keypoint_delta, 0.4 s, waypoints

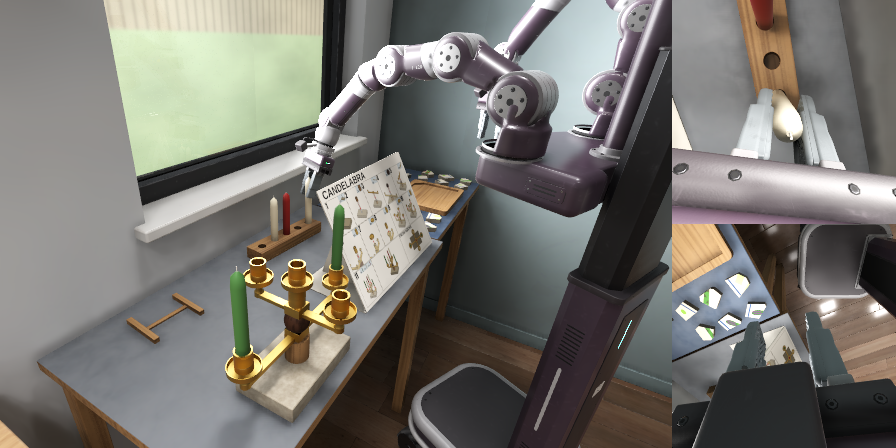R 476 261 1175, 1 100 0, 71 0 -71, 40. L -63 446 1112, -29 94 -19, -56 0 83, 23. Base. Camera 582, 2 44 90, 100 -5 0

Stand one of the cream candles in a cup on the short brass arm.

R501500500 L495431455513500480488500518 B500500500
